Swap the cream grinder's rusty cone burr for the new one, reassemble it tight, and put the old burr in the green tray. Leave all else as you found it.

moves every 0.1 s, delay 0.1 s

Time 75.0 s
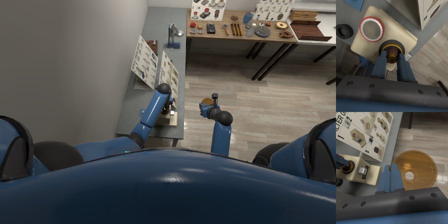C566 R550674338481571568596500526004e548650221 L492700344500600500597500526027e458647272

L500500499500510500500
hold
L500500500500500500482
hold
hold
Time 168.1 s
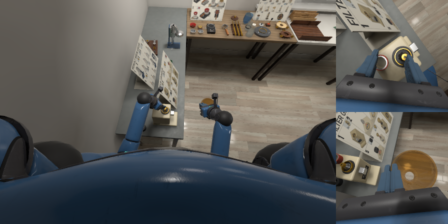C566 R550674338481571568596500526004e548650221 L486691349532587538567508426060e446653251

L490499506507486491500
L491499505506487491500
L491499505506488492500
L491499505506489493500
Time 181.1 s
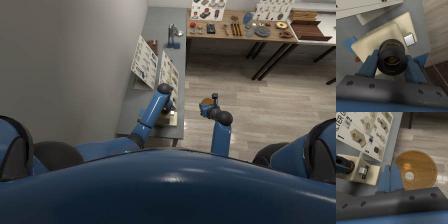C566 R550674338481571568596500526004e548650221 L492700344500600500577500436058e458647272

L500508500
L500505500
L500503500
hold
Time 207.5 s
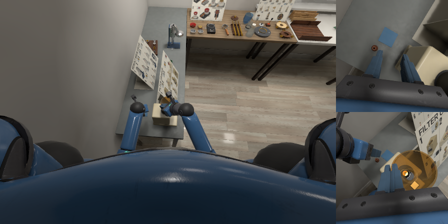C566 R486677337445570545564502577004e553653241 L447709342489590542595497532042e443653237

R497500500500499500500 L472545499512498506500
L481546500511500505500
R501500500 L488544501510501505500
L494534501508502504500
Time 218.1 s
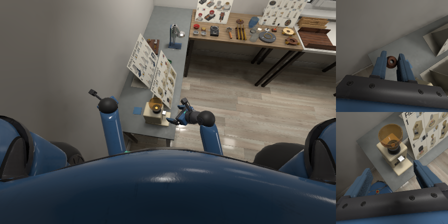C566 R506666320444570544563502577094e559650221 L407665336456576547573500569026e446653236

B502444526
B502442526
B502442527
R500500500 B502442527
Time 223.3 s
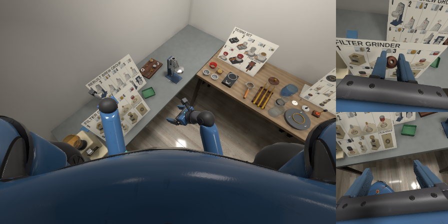C566 R505666320444570544563503577094e560650224 L407665336456576547573500569026e447653238

B544465514
B543465514
B542466514
B541466514
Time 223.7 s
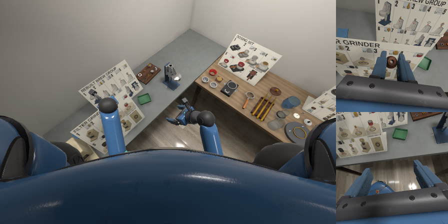C566 R505666320444570544563503577094e558650221 L407665336456576547573500569026e445653236

B541467513
B539468513
B538469513
B537470512
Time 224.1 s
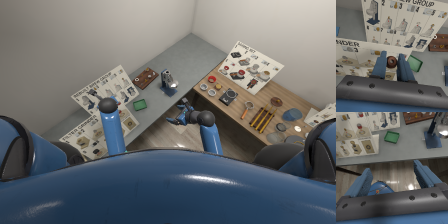C566 R505666320444570544563503577094e558650221 L407665336456576547573500569026e445653236

B536471511
B534472511
B533473511
B532474510
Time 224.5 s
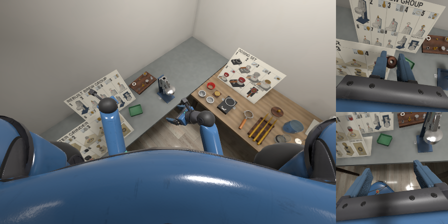C566 R505666320444570544563503577094e558650221 L407665336456576547573500569026e445653236

B530476510
B527478509
B525479509
B524480508
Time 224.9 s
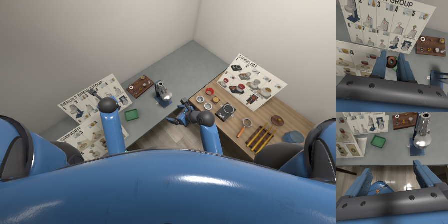C566 R505666320444570544563503577094e557650221 L407665336456576547573500569026e445652236

B523482507
B520483506
B518485506
B516487506
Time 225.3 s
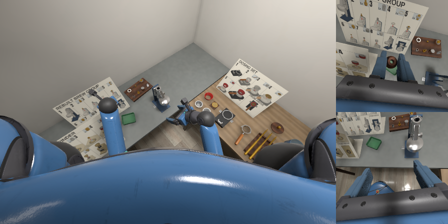C566 R505666320444570544563503577094e558650221 L407665336456576547573500569026e445653236

B514489505
B511490504
B509492503
B507494502
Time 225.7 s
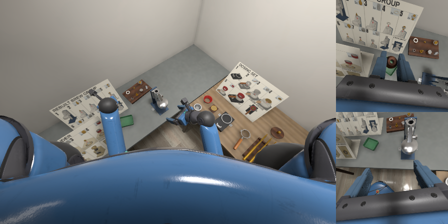C566 R505666320444570544563503577094e558650221 L407665336456576547573500569026e446653236

B505496501
B503498501
hold
hold
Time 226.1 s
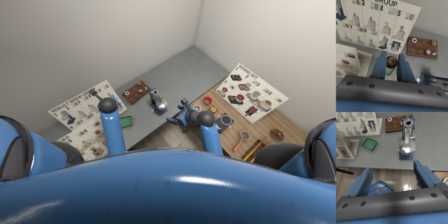C566 R505666320444570544563503577094e557650221 L407665336456576547573500569026e445653236

hold
hold
hold
hold
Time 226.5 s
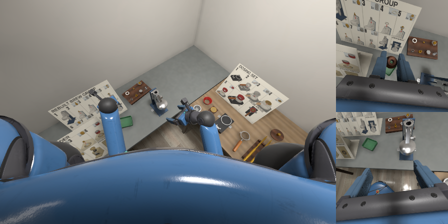C566 R505666320444570544563502577094e558650221 L407665336456576547573500569026e446653237

L500507500
L500517500
L500528501500501500500
L500537501500502500500
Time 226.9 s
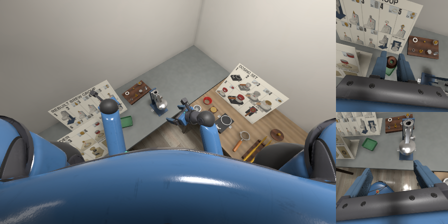C566 R505666320444570544563503577094e558650221 L407669336456577547573500569026e446652235

L500544501
L500547501501501500500
L500548501500502500500
L501549500500502500500
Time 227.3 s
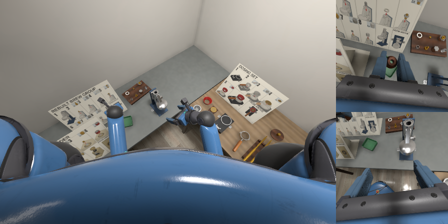C566 R505666320444570544563503577094e558650221 L406691337457576548574500567026e447652230

L501549501
L500548501500502500500
L500548501
L501548501500502500500
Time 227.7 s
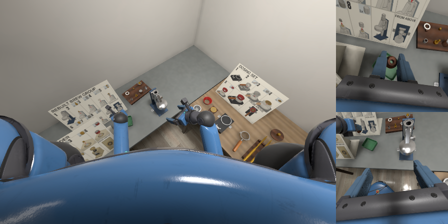C566 R505666320444570544563503577094e558650221 L406710337458576549576500565026e447652231

L501544501
L500539501500501499500
L500529501500501499500
L500518500
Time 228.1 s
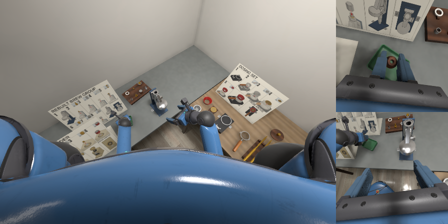C566 R505666320444570544563503577094e558650221 L407730338459577549577500564026e446653237

L501508500
hold
hold
hold
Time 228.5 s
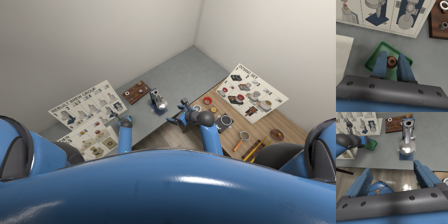C566 R505666320444570544563503577094e558650221 L407735338459577550577500563026e445653239

L499507499
L498515499
L498519500
L498518500
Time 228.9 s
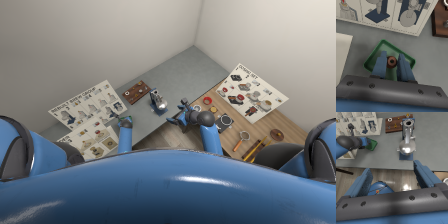C566 R505666320444570544563503577094e558650221 L406739338459577550577500563026e445653241

L499514500
L500509500
L500505499
hold
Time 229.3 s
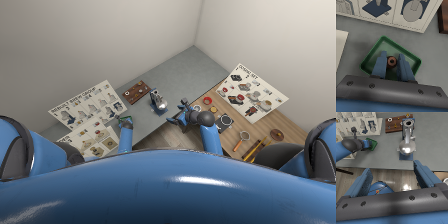C566 R505666320444570544563503577094e558650221 L406745337459577549577500563026e444653245

hold
hold
L500500500500501500511
hold
hold
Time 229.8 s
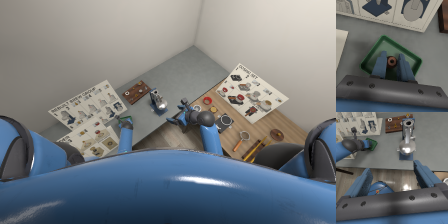C566 R505666320444570544563503577094e558650221 L406745337460577550578500563026e444653245

hold
hold
hold
L500498500
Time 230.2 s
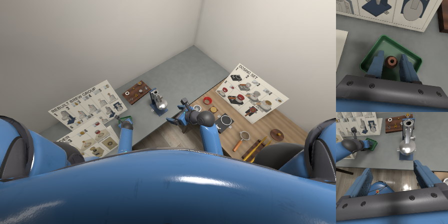C566 R505666320444570544563503577094e558650221 L406745337460577550578500563037e444653245

L500492500
L500484500
L500477500
L501471498500500501540
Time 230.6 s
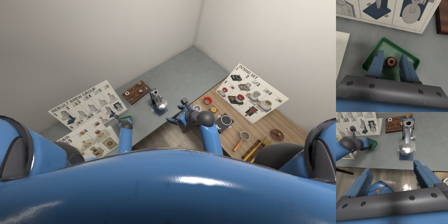C566 R505666320444570544563503577094e558650221 L406742337460577550578500563037e444653243

L506464493500499501540
L511459487500499500540
L517460479500500500540
L522463473500500500540
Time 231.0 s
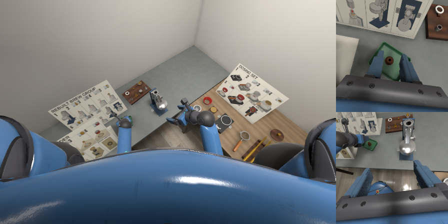C566 R505666320444570544563503577094e558650221 L409724333459577550577500563051e447651228

L523467471501500500535
L521471473
L515479481
L510487488
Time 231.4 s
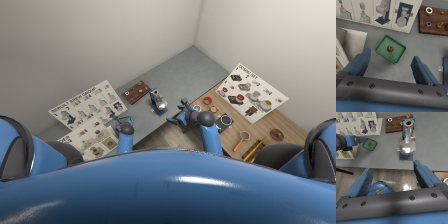C566 R505666320444570544563503577094e558650222 L418711322459576550578500563093e445648215

L505494494
hold
hold
hold
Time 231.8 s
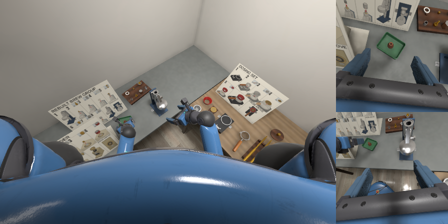C566 R505666320444570544563503577094e558650221 L421708319459576550577500563093e444647211

L500500500
hold
hold
hold
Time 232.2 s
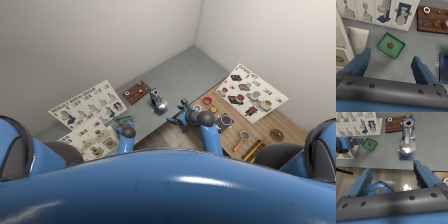C566 R505666320444570544563503577094e558650221 L421708319459576550577500563093e444647212

hold
hold
hold
hold
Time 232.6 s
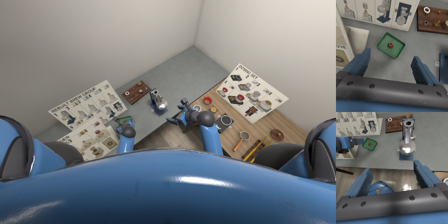C566 R505666320444570544563503577094e558650221 L421708319459576550577500563093e444647211

done
